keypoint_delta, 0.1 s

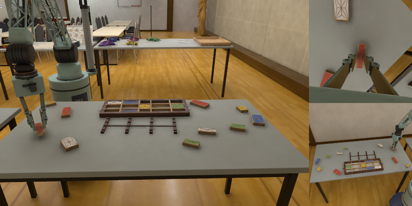R -563 529 944, 0 100 -1, -85 0 -52, 31. Base. Camera 585, 0 41 91, 100 0 0

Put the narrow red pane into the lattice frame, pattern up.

R507479502490500496508500506 B500500500
